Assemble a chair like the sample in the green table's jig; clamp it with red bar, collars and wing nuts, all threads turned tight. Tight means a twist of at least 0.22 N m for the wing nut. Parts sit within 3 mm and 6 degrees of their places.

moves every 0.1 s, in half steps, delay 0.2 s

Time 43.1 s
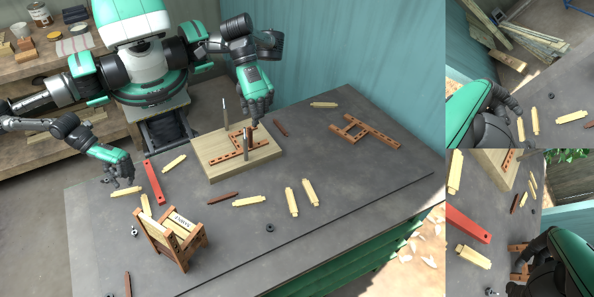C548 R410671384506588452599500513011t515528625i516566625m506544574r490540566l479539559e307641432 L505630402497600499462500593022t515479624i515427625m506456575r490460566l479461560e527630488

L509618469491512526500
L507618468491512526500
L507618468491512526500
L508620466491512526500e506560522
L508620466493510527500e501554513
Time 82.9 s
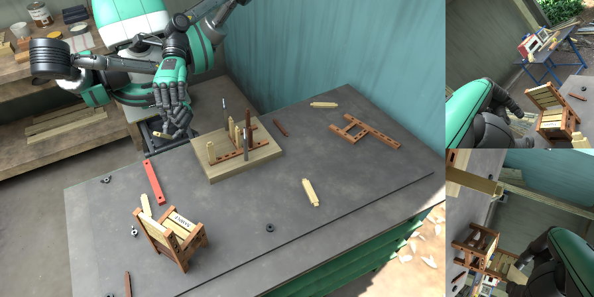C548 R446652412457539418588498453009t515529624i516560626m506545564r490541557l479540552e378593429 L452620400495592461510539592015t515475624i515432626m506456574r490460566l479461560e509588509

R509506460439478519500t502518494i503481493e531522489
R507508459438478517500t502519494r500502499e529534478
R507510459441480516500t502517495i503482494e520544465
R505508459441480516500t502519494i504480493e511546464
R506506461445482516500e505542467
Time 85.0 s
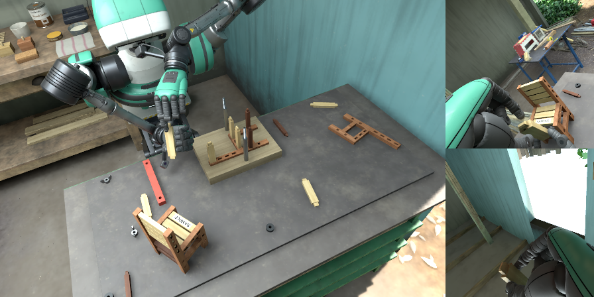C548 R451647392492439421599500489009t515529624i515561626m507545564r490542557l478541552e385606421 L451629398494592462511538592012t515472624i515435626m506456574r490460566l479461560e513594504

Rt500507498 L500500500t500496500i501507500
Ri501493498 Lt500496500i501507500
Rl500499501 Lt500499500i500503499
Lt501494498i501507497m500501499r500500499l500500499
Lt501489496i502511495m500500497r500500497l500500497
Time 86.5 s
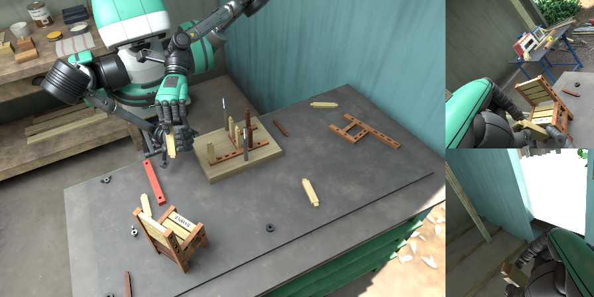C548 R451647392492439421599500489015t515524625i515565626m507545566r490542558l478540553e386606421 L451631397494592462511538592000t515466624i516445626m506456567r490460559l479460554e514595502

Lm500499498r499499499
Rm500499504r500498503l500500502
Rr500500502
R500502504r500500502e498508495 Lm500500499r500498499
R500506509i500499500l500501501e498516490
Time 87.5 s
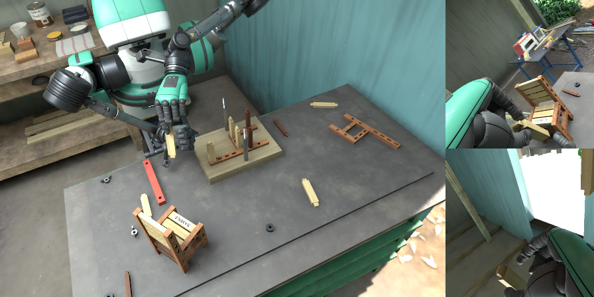C548 R452650395491438422599500488022t515521625i515572625m507544574r490540566l478539559e385611418 L451631397494592462511538592001t515466624i516445626m506455563r490457556l478459551e514595502

hold
R499500502
hold
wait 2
L500480500
R500498500i500501500 L505460504503504499500
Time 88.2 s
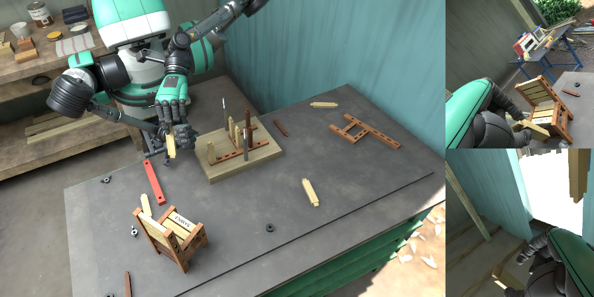C548 R452652398491438422599500488022t515521625i515572625m507544574r490540566l478539559e386615416 L451631397494592462511538592001t515466624i516445626m506455563r490457556l478459551e514595502

R498490499504498500500e481498494 L523446523506518496500
R496484498512498498500e465498489 L546448544511532496500
R490494498526496500500e436512477 L567452562518546495500
R483512493539492501500e410532467 L577464573521556492500
R473522486552490501500e385544468 L578488577521562492500e531540514
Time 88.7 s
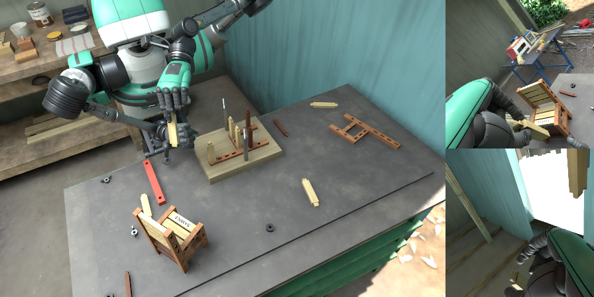C548 R451651398491441420599500489022t515521625i515573625m507544574r490540566l478539559e383614415 L455622402492594467522534591001t515466624i516445626m506455563r490457556l478459551e518597506

R470526483559490499500e383532482 L572522575519560491500e542566518
R469526482563488501500e389516500 L563556566516552489500
R472526484563488501500e389502511 L558586558514544489500
R471528481565488502500e390500522 L549600552511538490500
R469532480565488502500e394508528 L546606550511536490500
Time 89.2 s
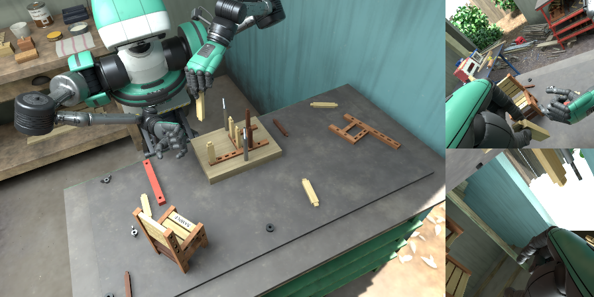C548 R446658394498483402600504498022t515521625i515573625m507544574r490540566l478539559e357622410 L473623420488599487565517574001t515466624i516445626m506455563r490457556l478459551e530613512

R470528478565488502500e400506535 L545602548511536490500
R471530477565488502500e412504538 L541602546511536490500
R471532477566488504500 L532606536508528492500
R471532477565490506500 L522604525505518493500
R474532475563490510500m500500501 L510582511
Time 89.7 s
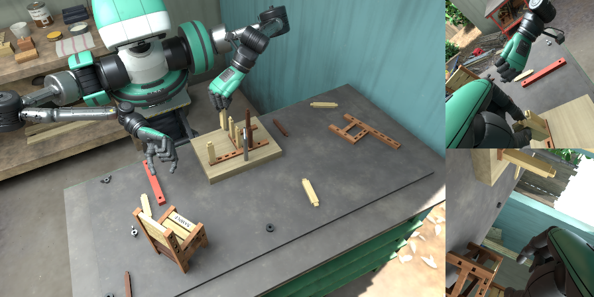C548 R439668389507539408600503509022t515521625i515573625m507544574r490540566l478539559e331622417 L486649433495600499587505550001t515466624i516445626m506455563r490457556l478459551e535626519

R476532474560490513500e486492511 L503556503
R477530473560492513500e498516495 L500528500e498498504
R474534474561492515500e505530485 L500510500
R473538473563490516500
R474540474563488516500
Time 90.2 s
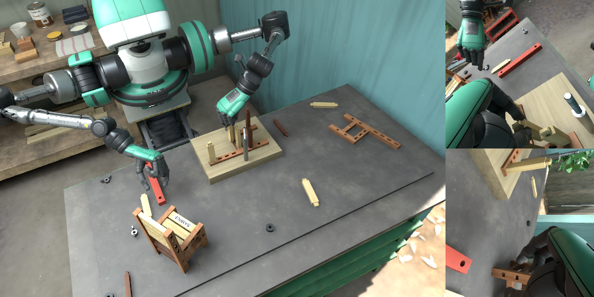C548 R432678384508581442598504519022t515521625i515573625m507544574r490540566l478539559e324623422 L489667437498600501590501543001t515466624i516445626m506455563r490457556l478459551e537631522

R476540474565488517500
R476542474565488517500
R478538475559490515500
R479534478552492512500
R484526482537494510500e556520476
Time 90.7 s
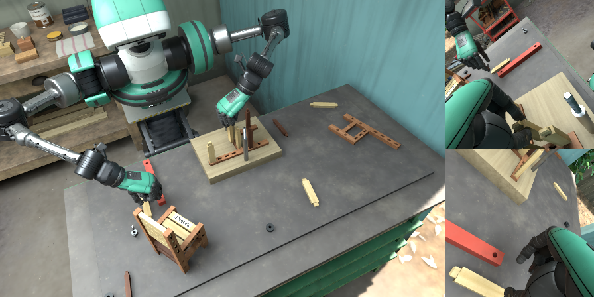C548 R426687379500599488596504529022t515521625i515573625m507544574r490540566l478539559e333631414 L489667437498600501590501543001t515466624i516445626m506455563r490457556l478459551e536630523

R490518489525496507500
R495508496514498504500
hold
hold
L507500505500502500500
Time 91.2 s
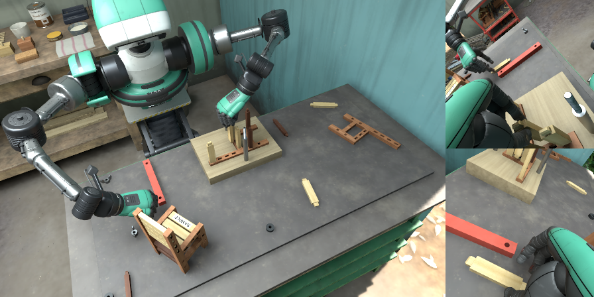C548 R422694376491597524593499536022t515521625i515573625m507544574r490540566l478539559e344636409 L489667436498600501590501543001t515466624i516445626m506455563r490457556l478459551e536630522

L515500511500504500500t503488496l500499500
L520500513502504501500
L519500512502504501500
R498500499 L512500507
hold
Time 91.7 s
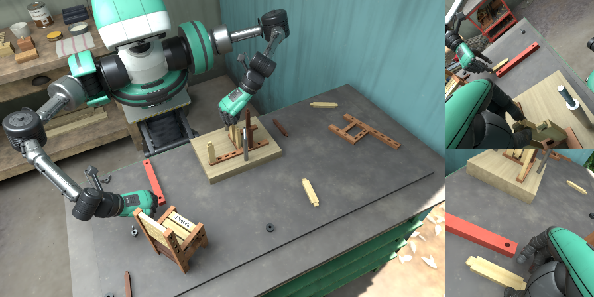C548 R422694376491597524593500536022t515521625i515573625m507544574r490540566l478539559e345636409 L491667438498600502591501541001t515466624i516445626m506455563r490457556l478458551e537631524

hold
hold
hold
L498502499500502500500
L497504497500504500500
L499506497500504500500
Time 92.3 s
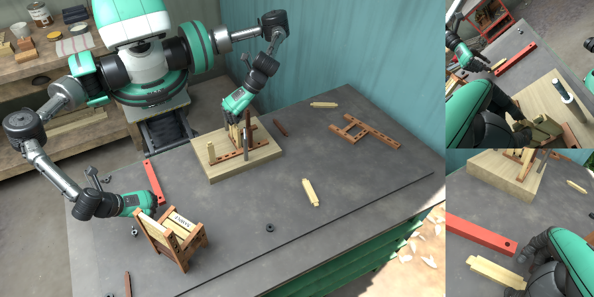C548 R422694376491597524593500536022t515521625i515573625m507544574r490540566l478539559e344636409 L493667439498600502592501540001t516466624i516445626m506455563r490457556l478458551e537631525

L500504500
L500506500
L500508500
L499510502
L499510502
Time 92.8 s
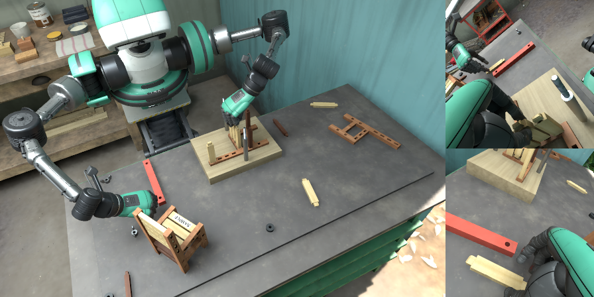C548 R422694376491597524593500536022t515521625i515573625m507544574r490540566l478539559e344636409 L492669438498600502592501538001t516466624i516445626m506455563r490457556l478458551e537631524

L500510500
L500510500
hold
hold
hold
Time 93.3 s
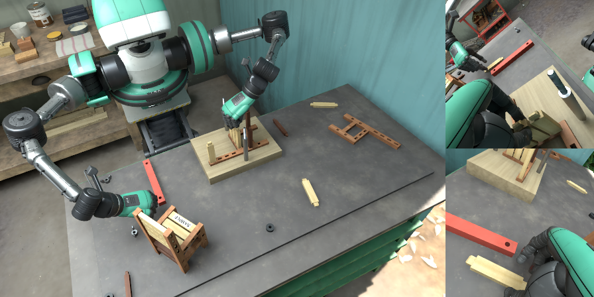C548 R422694376491597524593500536022t515521625i515573625m507544574r490540566l478539559e344636409 L492672439498600502592501538001t516466624i516445626m506455563r490457556l478458551e537632524

R500512500 Lt500494499i501507498
R498524499t501504500i500498500 Lt500499500i500501500
R498530499t501506500i500495500 Lt500501500i500499500
R500526500t500506500 Lt500501500i500498500
R502516501t500505500i500495500 Lt501502499i500498499
Rt500505500i500495500 L500498500t500503500i499497500
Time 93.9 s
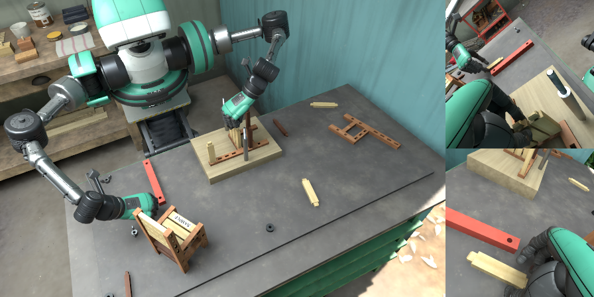C548 R421698376491597524593500536018t515524625i515571625m507544574r490540566l478539559e345638409 L492671439498600502592501538003t515467624i516444626m506455562r490457556l478458551e537632524

Ri500495500 L500482500t500505500i499493500m500501504r500502503l501502502
Rt499506500i500495500 L498462499t499503500i499495500r500501503l500501503
Rt499507499i500495500 L496432494497498503500t500507501i500492500m500501508r500502506l501502505
Rt499507499i500495500 L490412487495494507500t500504500i500494500m500500505r500501504l500501504
Rt500507498i501495499m500500499 L476406470488484517500t500502500m500499504
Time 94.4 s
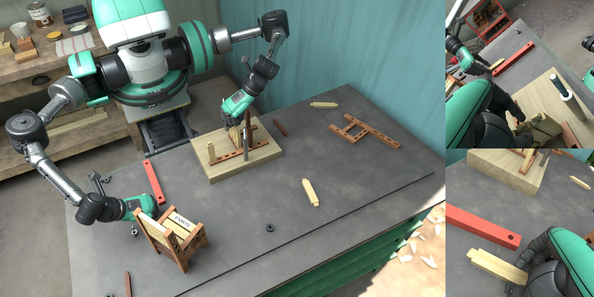C548 R422699376491597524593500536011t516528625i515564626m507544574r490540566l478539559e345639408 L492668439498600502592501538010t515472624i515438626m506456566r490458558l478459553e537631524

R501502503502502501500t501514496i502489496m500500497r500500497l501501498 L458416456484476528500m500500502r500500502l500500502
R501490503t501521493i503483493 L450424445478472536500m500500502r500500502
R506470502506506501500i503482493m500500497r500500497l501501497 L445428441475470537500m500500502r500500502l501500502e502506496
R515450505513518499500t501518495i502484495m500500497r500500497 L443428440471468536500m500500502r500500502e502506496
R525436509523530501500t501511497i501490497m500500497r500500497l501500498 L440428441470468535500e500500496
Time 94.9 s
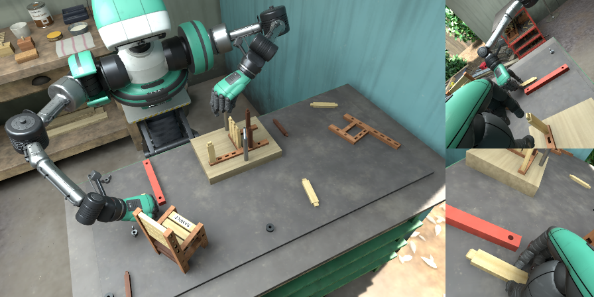C548 R422699376490597524594500535008t516530625i516562625m507544573r490540565l479539558e345638408 L485649432484598492586518548016t515475624i515432626m506456571r490459563l478460557e536627522

R534424512532538503500t501510498i501491498m500500497r500500497l500500498e502498501 L440428441468468534500l500501501e495490496
R538416512538544503500m500500497r500500497l500500498e497506501 L440434441467468531500m500500501r500501501
R540412513539548501500m500500497l500500498e494506499 L444442443468470528500
R540410513539548500500t501509497m500500497r500501497l500501498e488504503 L448454449472474525500
R539410517539548495500m500500497l500501498e478510506 L460482461482484516500
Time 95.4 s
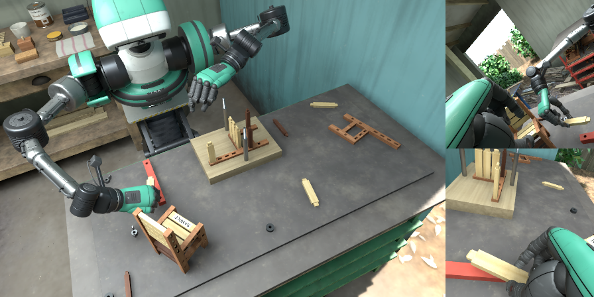C548 R428684379496590543599498514008t515531625i515563626m507544568r490540560l479540555e345637409 L470630415462584462560554559016t515475624i515431626m507456574r490459565l479461559e535625520

R539410517539550491500t502510497i502489496m500500497e471514507 L474508474491494507500
R539410517538550488500m500501498r499501499l500501499 L489516486
R536414518537546485500l500501499
R531422518532542486500t500510498i501491498r500501499e467504512 L500500500
R526436516527536488500t500511497i501490497r500501499
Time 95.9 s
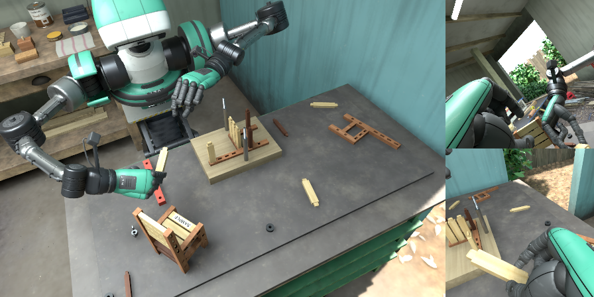C548 R439661383523571567595497470008t516530625i515562626m507544564r490541557l478541552e339639410 L460624404458571444543570557016t515475624i515431626m507456574r490460566l478461559e533620516

R519456511519526491500t500510498i501491498
R513468506513516495500
R507486505
R501496503503502499500
R500500500
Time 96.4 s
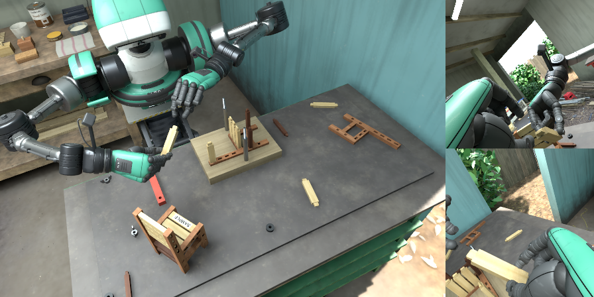C548 R447644387551551570581500442008t515531625i515563626m507545563r490542556l478542551e333638413 L460624404458571443543571557016t515475624i515431626m507456574r490460566l478461559e533620516

hold
Rt501509498 L498502499
Rt501508498 L492512494499500502500
Ri501491497m500500501r500500501 L483524488499500506500
Rt501507498l501500501 L479532484
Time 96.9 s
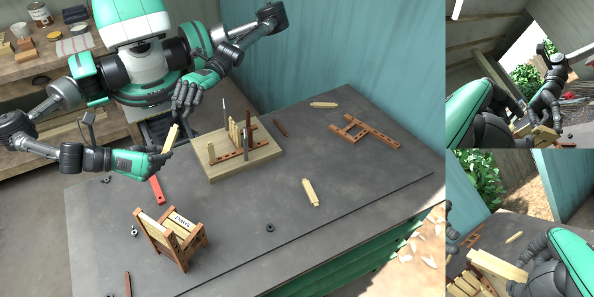C548 R448643387551550570581500441008t515531625i515563626m507545563r490542556l478542551e333638413 L460624404458571443543571557016t515475624i515431626m507456574r490460566l478461559e533620516

Ri501492498m499499502 L479530482t500498500i500503500
Rr500500501l500499501 L484526482t500496500i500506500
Ri501493498l500499501 L487520486
Rm500500501 L493514491t500496500i500506500
L497504497t500497500i501506500
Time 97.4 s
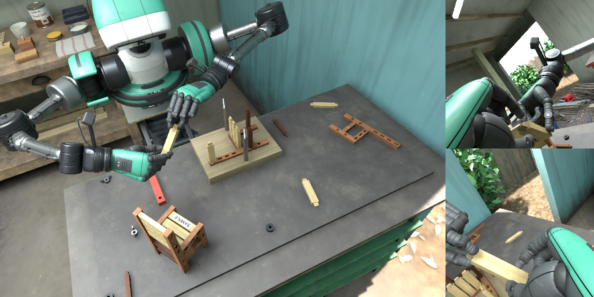C548 R448643387551550570581500441008t516530625i515563626m506544565r490542557l479542552e333638413 L455631400456570443541572557013t515473624i515434626m507456574r490460566l478461559e532619511

Lt500497500i501506500
Lt500497500i501506500
Lt499496500i500506500
Li500506499
Lt500498499i500504498
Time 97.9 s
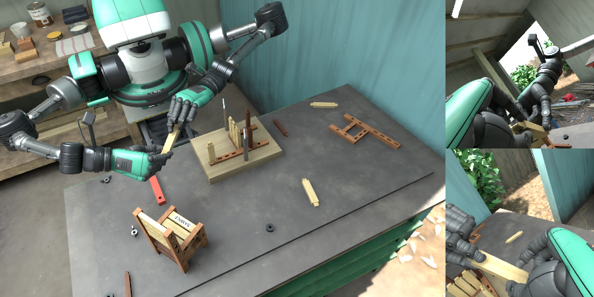C548 R448643387551550570581500441008t516530625i515563625m506544565r490542558l478541553e333638413 L454633399456569443540572557004t515469624i516442626m507456574r490460566l478461559e532618509

Rt500505499i501494499r500500501 Lt501493498i501508497m500500498r500500499l501499499
Rt500502500i500498500r500500501 Lt502488496i502512495m500500497r500500497l501500497
Rt500499500i500501500r500500499 Lt501487496i502513495m500500497
Rt500499500r500500499 Lt501487496i502513495m500500497r500500497l501500497
Rt500498500i500502500 Lm500500497r500500497l501499497
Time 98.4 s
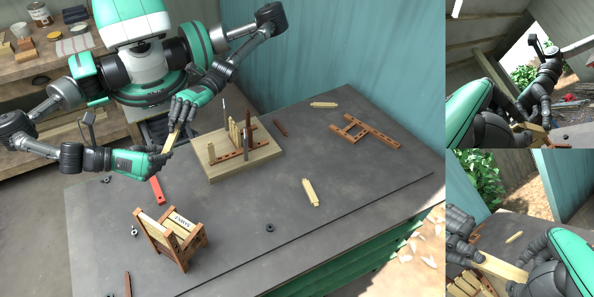C548 R448643387551550570581500441009t516530625i515563626m506544565r490542558l478541553e333638413 L454633399456569443540572557001t515467624i516446626m507456573r490460565l479461558e532618510

Rt500498500i500502500 Lm500500497
Rt500495500i500505500m500500501r500500501l500500501 Lm500500497r500500497l500500498
Rt500493499i500507499m500499505r500499504l501498503 Lt502487496m500500497l500500498
Lm500500497r500499497l500500498
Ri500503500m500500505r500500504l501498503
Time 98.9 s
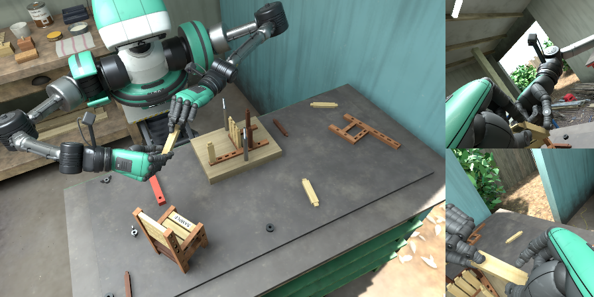C548 R448643387551550570581500441014t515526625i515567626m506544566r490542558l478541553e333638413 L454633399456570443540572557001t515467624i516446625m507456568r490460560l479460554e532618510

Rt500499500m500500504r500500503l500500502 Lm500500497l500499499
R497496497l500500502 Lr499499499l500499499
R492494492m500500502r500500502l500500502
R487488486
R485484480r500499501l500500501 Lm500499499r500499499l500499499
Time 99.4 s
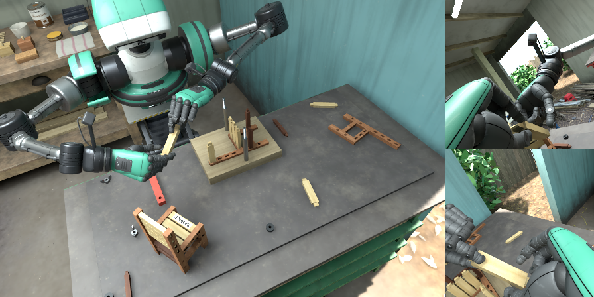C548 R448643387551550570581500441022t515521624i515572626m506543573r490541564l479539557e333638413 L454633399456570443540572557001t515467624i516446625m507456564r490459557l479460552e532618510

R484482478r500499501l500501501
R485484480m500500501
Rr500500501
R497496497
hold
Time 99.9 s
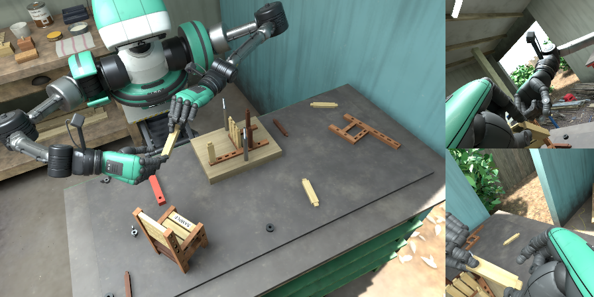C548 R444640383551550570581500441022t515521624i515572626m506543574r490540565l478539559e334638412 L454633399456569443540572557001t515467624i516446625m507455563r490458556l478458551e532618510

hold
R490498489497498503500t500503500i500497500 L507492509502496501500
R478498480491496505500 L513484516504492500500
R467508475484492506500t500507499i500493499m500500498r500500498l501500499 L515484522511486496500
R464522478476486509500t499500500i500499500m500501500r500499500l501500500 L513492521517480492500
R458536475470482513500t500504499i500495499m500500499e508492497 L515496520522474490500
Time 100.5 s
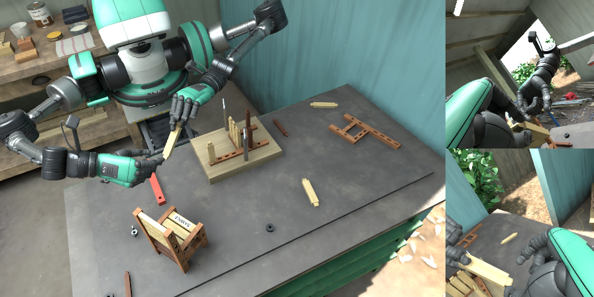C548 R442639379550552569581500442019t515523624i515570626m506543574r490541566l478539559e334637412 L456632400457570443539571559001t515467624i516446625m507455563r490458556l478458551e531615512

R450544470462476516500t500498500i500501500m500500501r500500501l500500501e507492499 L523498523527466488500
R442552464457474518500t500504499i500496499r500501500l499500500e504492500 L530498526531460485500
R441554466459474519500t500499501i500502501 L532498527532460488500e405426544
R445546470460476517500 L526498525529462489500e451468527
R452548470460476517500l501500500 L530502522530462491500e482490512
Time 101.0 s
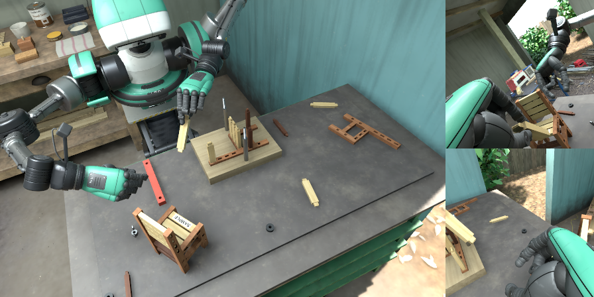C548 R431648373534572560589495455014t515526624i516567625m506543574r490540566l479539560e336636412 L461632405474582449529557577001t515467624i516446625m507455563r490458556l478458551e509587525

R453554462455474518500 L532500522533458495500e496498500
R453560451449470517500 L535500526538454497500e507502488
R465566441445468511500 L536502527541452500500e515508476
R483568434443468506500 L538508527542450503500e515508465
R500572426443468501500 L536528527540452504500e516510459
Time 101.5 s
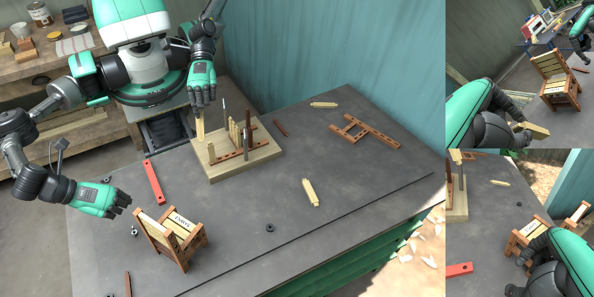C548 R415664361509595530598497481016t515525625i516568626m506543574r490541566l479539559e335636412 L471632413497596471498529596001t515467624i516446625m507455563r490458556l478458551e503583528

R509568419442468497500 L534550523535458504500e518512458
R513570419442468497500 L521584516523474501500e532526455
R512568422443468495500 L509608508513488501500e548542455
R511562430450470496500 L501616503e554554456
R507552440456476496500 L500604500e551556457
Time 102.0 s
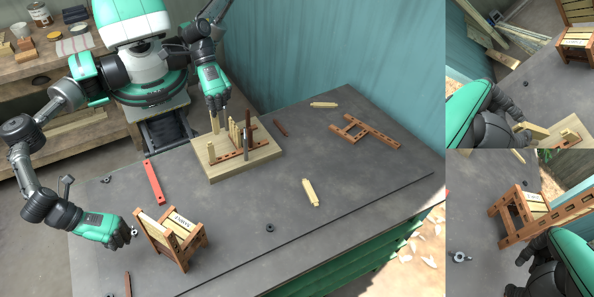C548 R414682340506598483599496511016t515525625i516568626m506543574r490541566l479539559e339642410 L480642420500600501462500592001t515467624i516446625m507455563r490458556l478458551e509586519

R506536457468484497500 L499580502e541550465
R503520473479490498500 L499552502500500500500e527536477
R500510489489496500500 L498526504e514520488
Le504508495
hold
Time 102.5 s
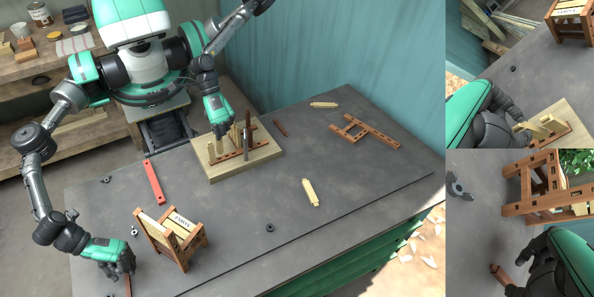C548 R417693326515587454595500531016t515525625i516568626m506543574r490541566l479539559e344649409 L480665420500600503460497592001t515467624i516446625m507455563r490458556l478458551e520598510

L500498500
hold
hold
L496502498500498500500
L492508494498494499500e498504484
L492510492498494499500e499506482
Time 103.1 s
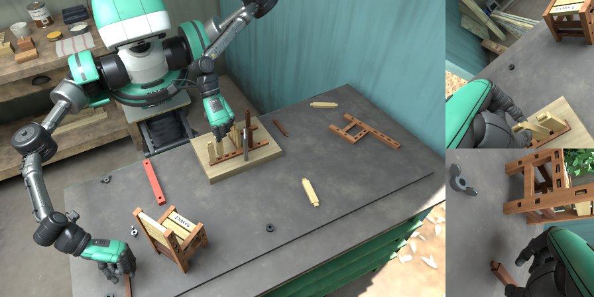C548 R417694325515587452595500531016t515525625i516568626m506543574r490541566l479539559e344649409 L480666420500600503460497592001t515467624i516446625m507455563r490458556l478458551e521600509

R500500500
hold
hold
hold
hold
